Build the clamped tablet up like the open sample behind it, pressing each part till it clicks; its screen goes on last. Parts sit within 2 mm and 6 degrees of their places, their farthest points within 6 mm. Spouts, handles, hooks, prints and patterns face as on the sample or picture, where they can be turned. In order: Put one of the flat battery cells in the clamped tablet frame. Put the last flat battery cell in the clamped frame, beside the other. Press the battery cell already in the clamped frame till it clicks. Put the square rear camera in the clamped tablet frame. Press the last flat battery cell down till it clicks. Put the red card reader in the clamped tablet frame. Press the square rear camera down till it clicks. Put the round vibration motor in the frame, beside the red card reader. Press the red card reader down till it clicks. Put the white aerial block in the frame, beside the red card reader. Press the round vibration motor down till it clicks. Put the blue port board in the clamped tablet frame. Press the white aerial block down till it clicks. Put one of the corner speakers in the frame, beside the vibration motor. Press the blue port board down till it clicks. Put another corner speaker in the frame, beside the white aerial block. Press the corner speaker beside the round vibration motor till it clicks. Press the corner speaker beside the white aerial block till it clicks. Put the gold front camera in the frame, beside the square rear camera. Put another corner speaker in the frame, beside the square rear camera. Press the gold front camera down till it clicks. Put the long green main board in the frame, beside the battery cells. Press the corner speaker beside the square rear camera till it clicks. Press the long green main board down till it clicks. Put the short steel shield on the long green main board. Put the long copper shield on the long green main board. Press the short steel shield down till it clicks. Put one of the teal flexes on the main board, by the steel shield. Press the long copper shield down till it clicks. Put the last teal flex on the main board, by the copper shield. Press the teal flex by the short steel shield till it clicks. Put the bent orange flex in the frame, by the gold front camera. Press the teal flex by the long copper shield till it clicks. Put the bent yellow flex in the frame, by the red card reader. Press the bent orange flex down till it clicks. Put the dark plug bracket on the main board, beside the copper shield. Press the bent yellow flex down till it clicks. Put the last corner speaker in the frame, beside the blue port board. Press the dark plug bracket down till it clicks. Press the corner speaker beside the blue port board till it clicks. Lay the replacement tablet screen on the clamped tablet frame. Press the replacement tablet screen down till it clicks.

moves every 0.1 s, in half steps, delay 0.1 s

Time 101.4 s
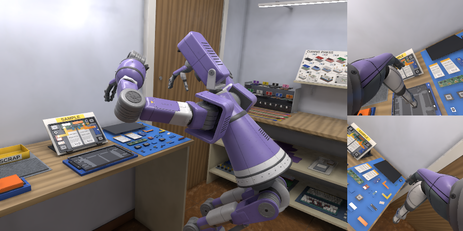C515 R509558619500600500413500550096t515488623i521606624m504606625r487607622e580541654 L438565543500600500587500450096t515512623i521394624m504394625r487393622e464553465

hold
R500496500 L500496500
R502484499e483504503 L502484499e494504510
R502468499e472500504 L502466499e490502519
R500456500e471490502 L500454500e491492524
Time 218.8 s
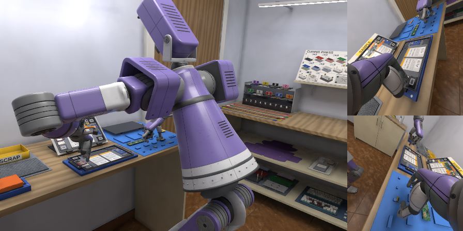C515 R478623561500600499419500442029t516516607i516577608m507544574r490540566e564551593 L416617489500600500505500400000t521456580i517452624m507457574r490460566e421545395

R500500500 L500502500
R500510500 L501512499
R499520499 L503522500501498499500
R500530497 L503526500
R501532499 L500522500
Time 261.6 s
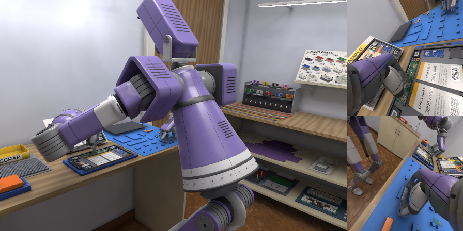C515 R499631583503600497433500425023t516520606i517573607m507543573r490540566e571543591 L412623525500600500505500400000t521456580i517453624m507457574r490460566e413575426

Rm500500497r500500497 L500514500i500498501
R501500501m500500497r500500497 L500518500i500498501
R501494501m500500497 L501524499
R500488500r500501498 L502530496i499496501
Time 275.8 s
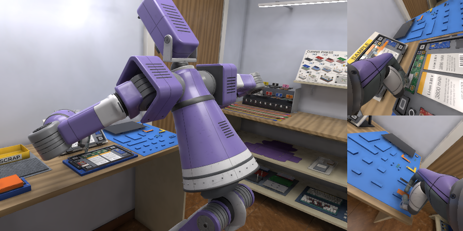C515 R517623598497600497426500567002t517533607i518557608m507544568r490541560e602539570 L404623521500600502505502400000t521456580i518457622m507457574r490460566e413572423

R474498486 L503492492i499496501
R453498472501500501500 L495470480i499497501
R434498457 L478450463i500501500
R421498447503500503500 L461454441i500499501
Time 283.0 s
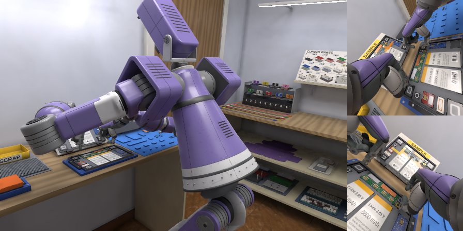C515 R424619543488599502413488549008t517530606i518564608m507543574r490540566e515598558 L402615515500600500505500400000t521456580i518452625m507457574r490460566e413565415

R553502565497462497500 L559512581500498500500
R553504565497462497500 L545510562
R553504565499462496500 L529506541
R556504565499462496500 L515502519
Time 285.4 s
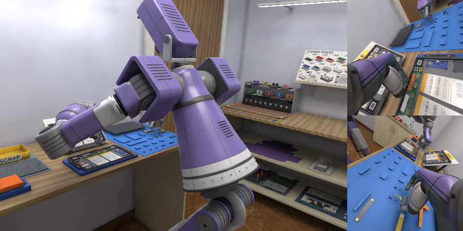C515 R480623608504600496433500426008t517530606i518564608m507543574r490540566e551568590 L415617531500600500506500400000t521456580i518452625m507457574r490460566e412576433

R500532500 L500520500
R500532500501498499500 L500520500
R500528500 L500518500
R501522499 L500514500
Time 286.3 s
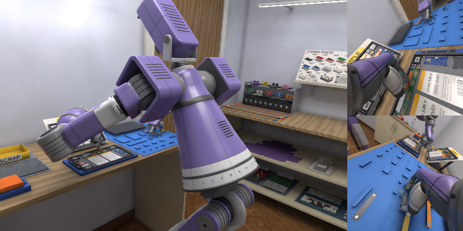C515 R480631608504600497433501425008t517530606i518564607m507543574r490540566e549571589 L415623531500600500506500400000t521456580i518452625m507457574r490460566e413578433

hold
Ri500496500
Ri500496500
Rt500501500i500496500
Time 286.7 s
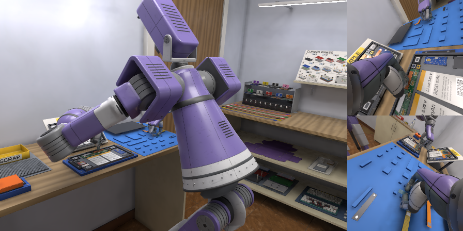C515 R480631608504600497433501425002t517535606i518561607m507543574r490540566e549571589 L415623531500600500505500400000t521456580i518452625m507457574r490460566e413578433

Rt500502500i500496500
Rt500502500i500496500
Rt500498500i500500501
Rt500500499i500498499m500500499r500500499
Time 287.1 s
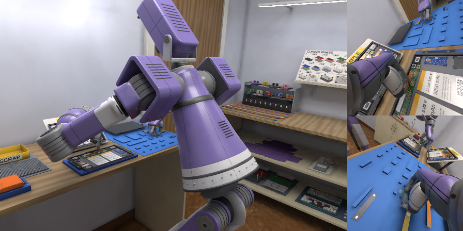C515 R480631608504600497433501425000t517536607i518558608m507543574r490540566e549571589 L415622531500600500505500400000t521456580i518452625m507457574r490460566e413578433

Rm500500497r500501498
Rt500502499i500497499r500500497 L500504500
Rm500500497r500500497 L500510500
R500500500m500500497r500500497 L500514500
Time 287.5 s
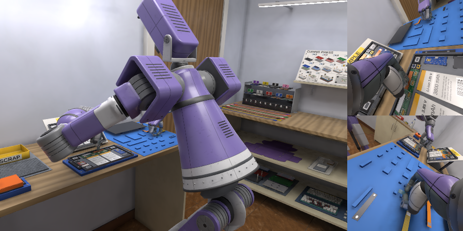C515 R480631608504600497433501425000t517535606i518558607m507543571r490540563e549571589 L415623531500600500506500400000t521456580i518453624m507457574r490460566e413578433

R499500501r500501498 L500520500i499499500
R499494501 L501524499
R499488501 L502528496i499497501
R499482501 L502530493i499495502e500502497
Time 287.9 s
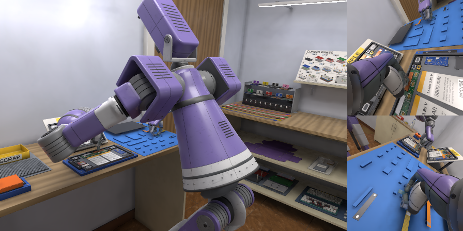C515 R480631609504600497433501425000t517535606i518557608m507543569r490541561e549571589 L414623533500600502505502400000t521456580i518456623m507457574r490460566e414579433

R497478500 L500532492
R497478500 Li498493503
R499482501
R499490501 L502532490
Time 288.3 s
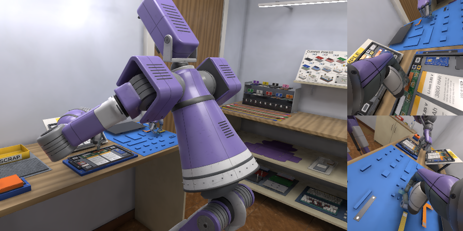C515 R480626608504600497433501425000t517535606i518557608m507543569r490541561e550570589 L414623533500600502505502400000t521456580i518457623m507457574r490460566e413578433

Li498490503
Li498489503
hold
Li498488504
Li497487504
R496500501
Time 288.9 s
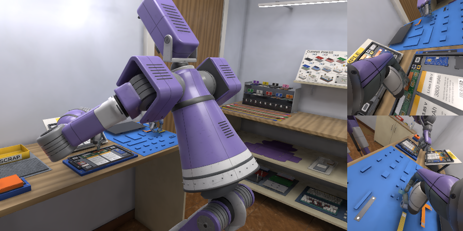C515 R480626608504600497433501425000t517535606i518557608m507543569r490541561e550569590 L414623532500600502505502400000t521457580i518457623m507457574r490460566e413578433

hold
R496502501 Li497487504
Li497486504
hold
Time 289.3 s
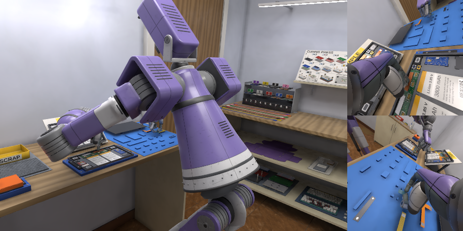C515 R480626608504600497433501425000t517535606i518557608m507543569r490541561e550569590 L414623532500600502505502400000t521456580i518456623m507457574r490460566e413578433

Li497485504
R492500494 L502528490i497484504
R483498481497500500500 L501518486493502498500i497483504
R465498461 L490502474492502500500
R449498441497502500500e487506498 L473484452i497484504
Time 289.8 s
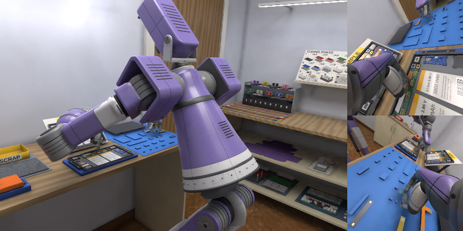C515 R477625606504600496433500425000t517535606i518557608m507543569r490541561e550570589 L415623531501600500505500400000t521456580i517451625m507457574r490460566e413578433

R439496423 L451476431
R433492413497500500500 L445478418i500502500
R431494408496500501500 L443488412i501508498
R429496408 L438490410i501509498
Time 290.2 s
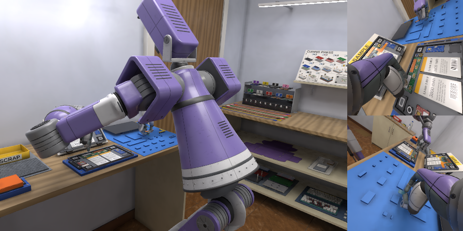C515 R465624590505600495433499426000t517535606i518557608m507543569r490541561e546572589 L405619516500600498505498400000t521456580i516443627m507457574r490460566e412570422

R431498411496500501500 L440492412i501506498
R427496410496500501500e447516489 L438492410
R429496408e443514487 L441494413
R429494408497502500500e440514481 L445492418i500501500
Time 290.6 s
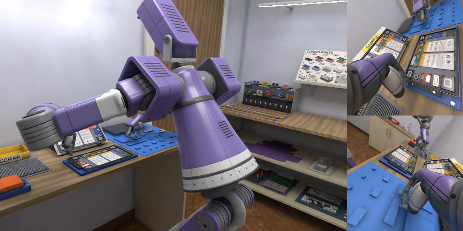C515 R450623571504600492433497426000t517535606i518557608m507543569r490541561e536576586 L393617498500600498505498400000t521456580i517452624m507457574r490460566e415559407

R431494414496502501500e439514477 L454494434i500500501
R431496411 L465496448
R430498410496500501500 L479498468
R429494408
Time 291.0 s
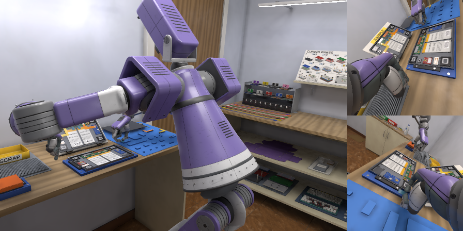C515 R436622553504599490432495427000t517535606i518557608m507543569r490541561e523579582 L384616486500600498505498400000t521456580i517453624m507457574r490460566e417551400

R430494410 L497502497
R430494410497502503500
R434500414
R438508422
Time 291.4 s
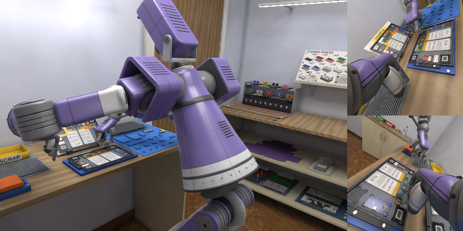C515 R421621534503599488432493427000t517535606i518557608m507543569r490541561e508580573 L384616485500600498505498400000t521456580i517453624m507457574r490460566e418550399

R450518438499500501500e450498459
R468524459 L500500500
R484522479
R496514493
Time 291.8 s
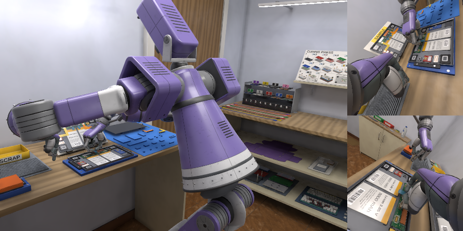C515 R412625523503599487432493427000t517535606i518557608m507543569r490541561e497580565 L384616485500600498505498400000t521456580i517453624m507457574r490460566e418550399

hold
hold
hold
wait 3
R501500499
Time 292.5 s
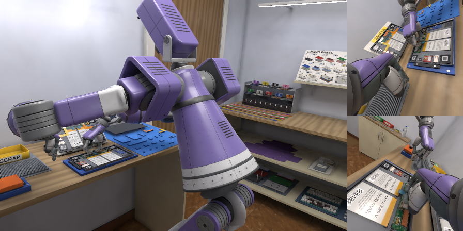C515 R412626522503599487432492427000t517535606i518557608m507543569r490541561e497581564 L384616485500600498505498400000t521456580i517453624m507457574r490460566e418550399

hold
hold
hold
R500504500499500499500
R500506500499498499500
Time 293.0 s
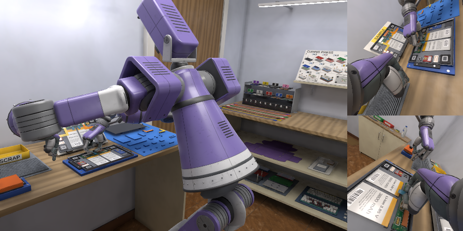C515 R412626522503599487432492427000t517535606i518557608m507543569r490541561e497581564 L384616485500600498505498400000t521456580i517453624m507457574r490460566e418550399

R499506499499498499500
R499504499
hold
hold
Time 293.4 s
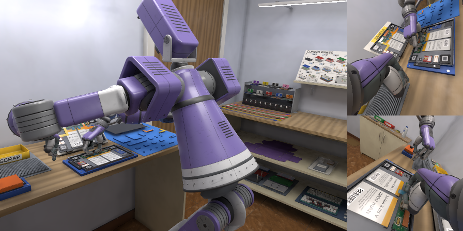C515 R412627522504599486432492427000t517535606i518557608m507543569r490541561e496581563 L384616485500600498505498400000t521456580i517453624m507457574r490460566e418550399

Rt500501500i500499500
Rt500499500i500501500
Rt500498500i500502500
Rt500497500i500503500
Ri499504500m500500502r500499502
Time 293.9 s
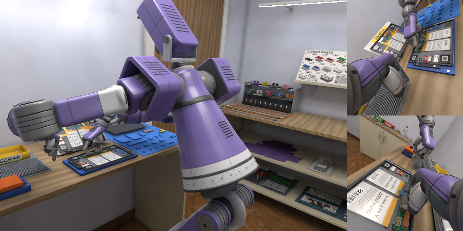C515 R412627522504599486432492427002t517534606i518559608m507543569r490541561e496581563 L384616485500600498505498400000t521456580i517453624m507457574r490460566e418550399

Rm500500504r500499504
Rm500500504r500499504
Rr500500503
Rm499500502
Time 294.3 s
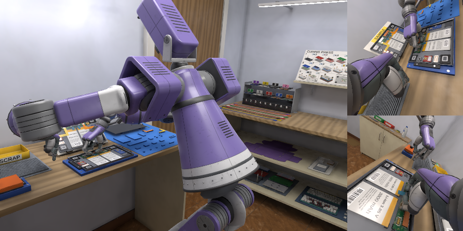C515 R412627522504599486432492427005t517532606i518562608m507543572r490540564e496581563 L384616485500600498505498400000t521456580i517453624m507457574r490460566e418550399

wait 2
R503482503500502500500 L511500512
R508462509500506500500t501497500i500502500 L523500528
R524454535500518500500t500491501i499508499 L539502546
R542462562501530499500t499489501i499510499 L549502561501500499500
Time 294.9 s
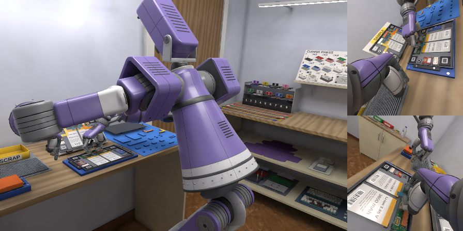C515 R413623522503599486431492428006t517532606i518563608m506543574r490540565e497581565 L386616487500600498505498400000t521456580i517453624m507457574r490460566e417551400

R558480582501536499500i499508500 L558502571
R562492587501538499500t499496499 L561502574501498501500
R562500590501538499500t500499499 L562504576501498501500
R563500591501538499500 L562502576503500500500e487544552
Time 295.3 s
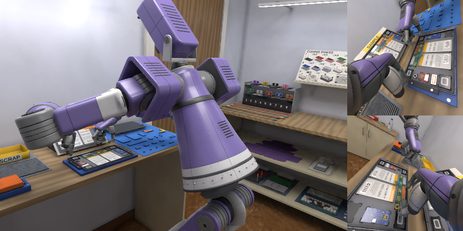C515 R423618538501599487416493446022t516521607i517573608m506543574r490540565e513581576 L397617501501600499505499400000t521456580i517453624m507457574r490460566e415558406

R564502590501538499500 L560502573e487542555
R564500593501540499500e590486532 L554502567e491540553
R560502591503538497500 L543502550
R554500596503538497500 L528500534
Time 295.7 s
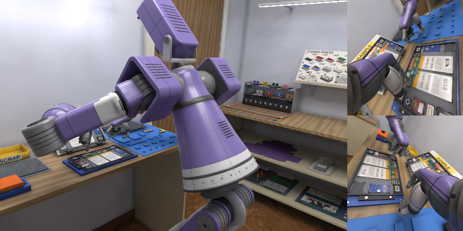C515 R436618556498599488404494472022t517521606i517573608m506543574r490540565e532580583 L409617516501600500505500400000t521456580i517453624m507457574r490460566e413568417

R548506599503538497500 L515502516
R540506604501540499500
R532506605501540499500
R528506606502540496500
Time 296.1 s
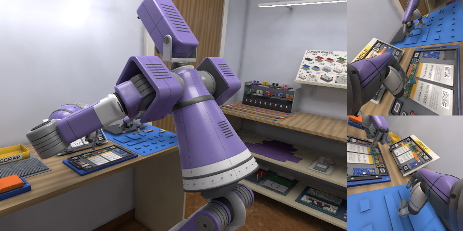C515 R445619574496599490400496495022t517521606i517573608m506543574r490540565e546577586 L413617520500600500505500400000t521456580i517453624m507457574r490460566e412571422

R525506606503538497500
R525506609503538497500
R527508608501540499500
R525508606501540499500e505488506
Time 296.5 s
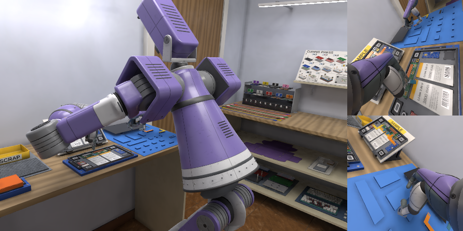C515 R451620599495600493404498526022t517521606i517573608m506543574r490540565e551574587 L413617520501600500505500400000t521456580i517453624m507457574r490460566e412571422

R527508608502540496500
R525506609502538496500
R524506608501538499500
R525506606501540499500
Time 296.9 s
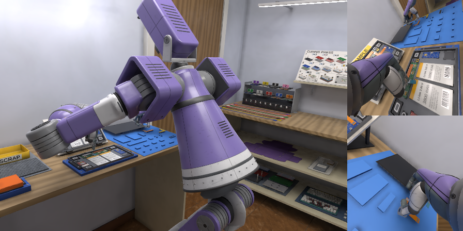C515 R457622621496600494415499552022t517521606i517573608m506543574r490540565e551572588 L413617520501600500505500400000t521456580i517453624m507457574r490460566e412571422

R525506603503538497500
R523506595502534496500
R516504575501528499500
R511504554501520499500
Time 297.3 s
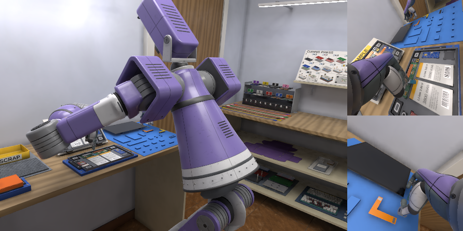C515 R462623642496600496431500573022t517521606i517573608m506543574r490540565e545572589 L413617520500600500505500400000t521456580i517453624m507457574r490460566e412571422

R506502527501510499500
hold
hold
hold
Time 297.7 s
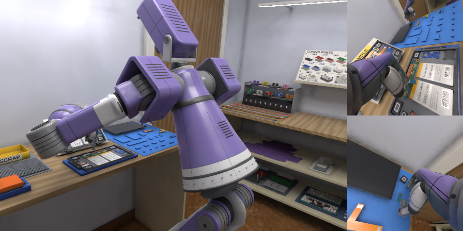C515 R464623650496600496439501579022t517521606i517573608m506543574r490540565e541571589 L413617520501600500505500400000t521456580i517453624m507457574r490460566e412571422

hold
hold
L501508499
L506514497
L509522495
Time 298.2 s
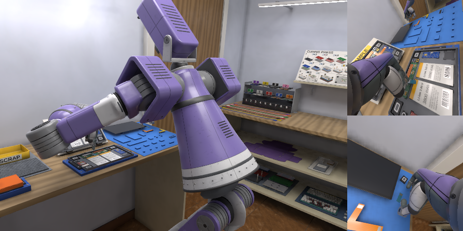C515 R464623650496600496439501579022t517521606i517573608m506543574r490540565e542571589 L413618520500600500505500400000t521456580i517453624m507457574r490460566e413571422

L510524493501498501500
L506522495
L503516497
hold
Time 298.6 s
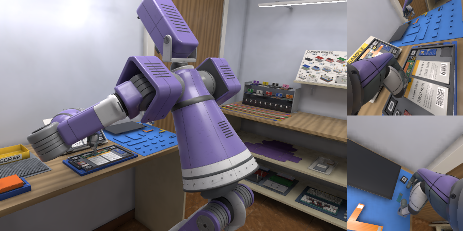C515 R464623650496600496439501579022t517521606i517573608m506543574r490540565e542571589 L415622519500600500506500400000t521456580i517453624m507457574r490460566e414572420

hold
L499502499
hold
L499498499i499498501
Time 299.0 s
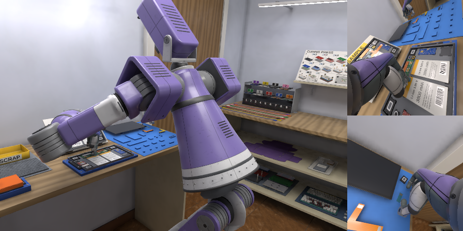C515 R464623650496600496439501579022t517521606i517573608m506543574r490540565e542571589 L415623519500600500506500400000t521456580i518453624m507457574r490460566e414573420

L497492500
L493478504
L488466511
L492474509
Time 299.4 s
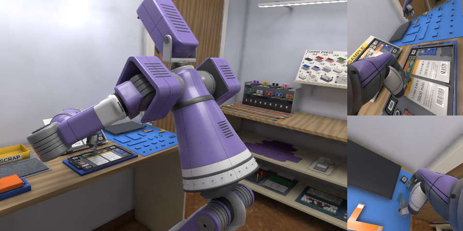C515 R464623650496600496439501579022t517521606i517573608m506543574r490540565e542571589 L414621519500600500506500400000t521456580i517452625m507457574r490460566e414572420

L497490505i500501500
hold
hold
L503506497
